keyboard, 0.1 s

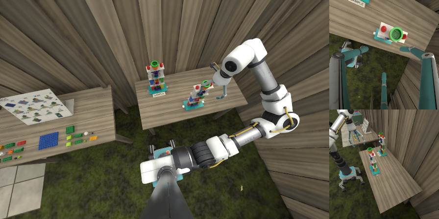R 294 610 367, 7 99 15, 100 -8 5, 109, tips 0 -62 200, 53 30 199, -53 30 199. Base. Camera 1085, 0 93 36, 100 1 0

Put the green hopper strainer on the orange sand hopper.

esc
